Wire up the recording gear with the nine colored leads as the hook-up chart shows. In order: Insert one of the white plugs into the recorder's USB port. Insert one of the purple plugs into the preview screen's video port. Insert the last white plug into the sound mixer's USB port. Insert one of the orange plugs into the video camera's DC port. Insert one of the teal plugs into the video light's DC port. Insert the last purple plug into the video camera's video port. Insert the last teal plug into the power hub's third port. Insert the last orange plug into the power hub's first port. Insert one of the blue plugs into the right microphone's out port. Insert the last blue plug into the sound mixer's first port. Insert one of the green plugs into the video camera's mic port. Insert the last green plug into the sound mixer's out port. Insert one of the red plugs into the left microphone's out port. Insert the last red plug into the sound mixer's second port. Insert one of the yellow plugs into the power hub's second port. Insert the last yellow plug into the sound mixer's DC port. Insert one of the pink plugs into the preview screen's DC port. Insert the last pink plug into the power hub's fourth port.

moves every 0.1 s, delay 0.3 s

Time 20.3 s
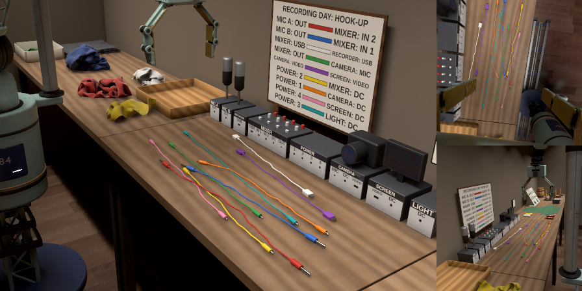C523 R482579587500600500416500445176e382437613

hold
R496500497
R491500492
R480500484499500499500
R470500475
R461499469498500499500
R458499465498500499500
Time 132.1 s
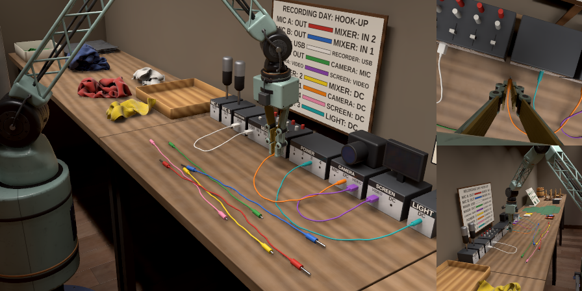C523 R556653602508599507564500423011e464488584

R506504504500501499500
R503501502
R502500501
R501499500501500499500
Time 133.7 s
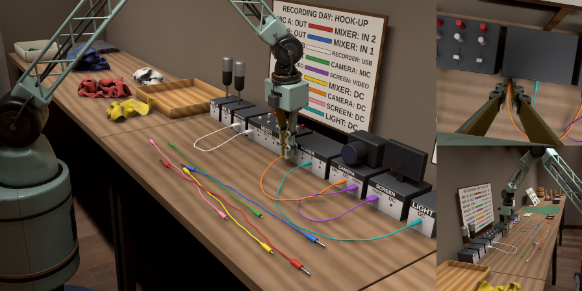C523 R564656606508600505556500417011e470494587

R508500505
R510500506502500497500
hold
hold
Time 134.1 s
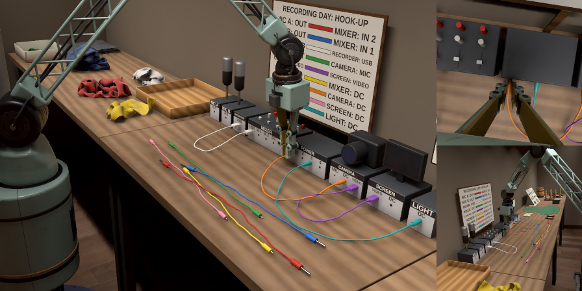C523 R565656607508600506556500417011e471494587

R502500501500500499500
R499500499500500500500
R498500499500500500500
R498500499
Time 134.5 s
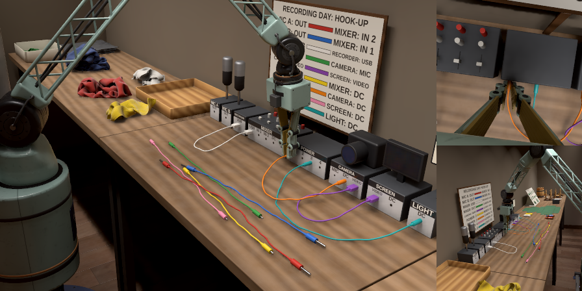C523 R566656607509599506556500417011e471494587

hold
hold
R499500499500500501512
R499500500
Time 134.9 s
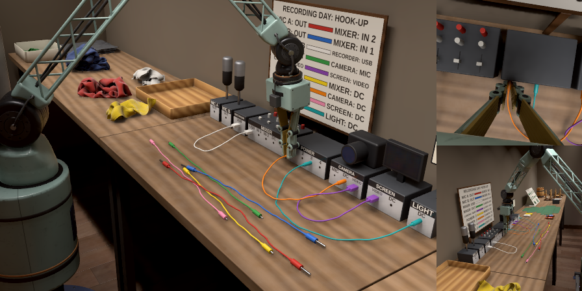C523 R566656607509599506556500417011e471494587

hold
hold
hold
hold
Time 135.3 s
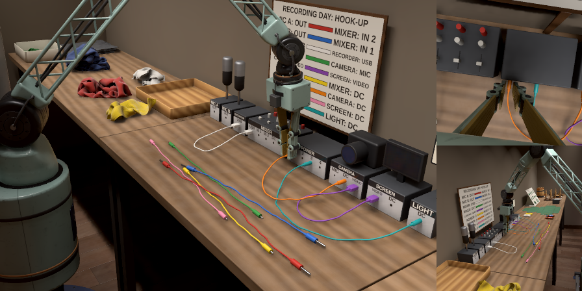C523 R566656607509599506556500417023e471494587

hold
R499493498
R496484497500499500500
R487474495500494500500
R479471495500489500500
R472479495500485500500
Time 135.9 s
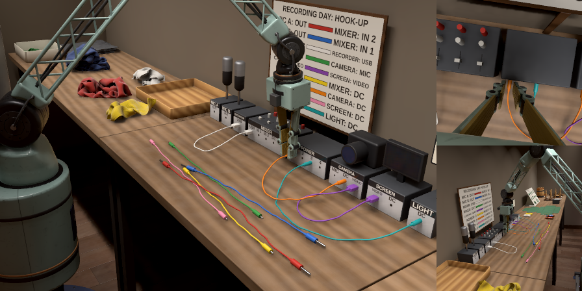C523 R565655607508599506556500417023e471494587

R470490497500482500500
R468499498500480501500
R467500498499479501500
R468501498499479501500
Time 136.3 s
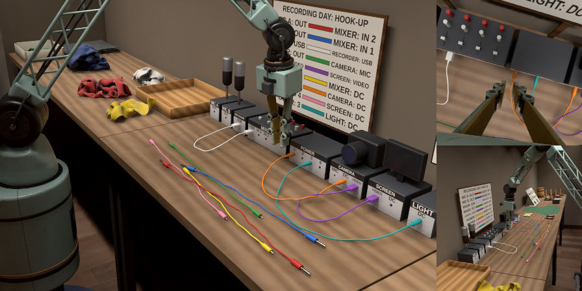C523 R556645605509599507569499427023e461486585

R467502499500480502500
R468501498500480502500
R468501498500480502500
R467501498500480501500
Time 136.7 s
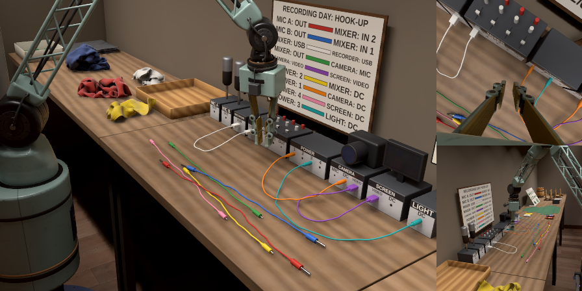C523 R543645604507599509587498451023e453481584

R467502498500480501500
R467501498500480502500
R469502499500480502500
R468501498500480501500
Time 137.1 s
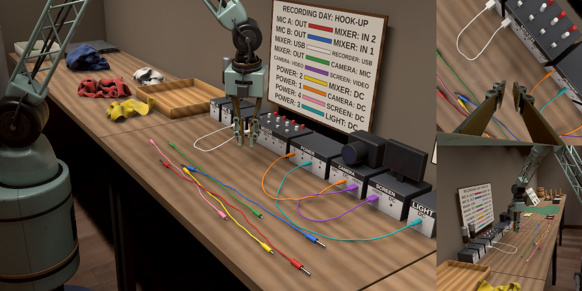C523 R529646604504599510598498478023e447477582

R467502498500480501500
R467501498499480502500
R468501498499480502500
R468501498500480501500
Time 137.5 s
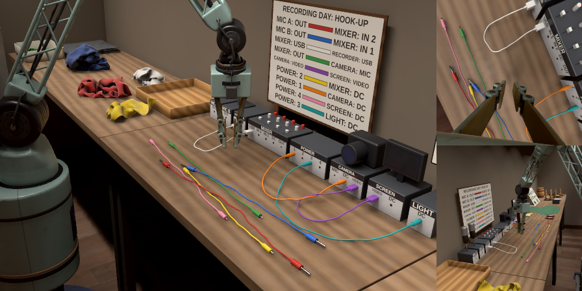C523 R516646603501599511600498507023e440473582

R467501498500480501500
R467501498500480502500
R468502499500480502500
R469501498500480501500
